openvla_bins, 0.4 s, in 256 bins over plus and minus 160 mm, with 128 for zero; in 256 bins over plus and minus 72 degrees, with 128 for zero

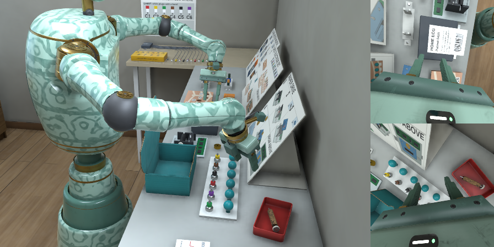R 184 115 1130, 32 69 65, 63 36 -69, 60. L 111 -109 1620, -12 99 5, -97 -12 23, 42. Base. Camera 721, 0 -90 -43

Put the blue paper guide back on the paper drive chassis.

120 114 137 142 137 137 138 163 123 191 121 130 131 96 128 128 128
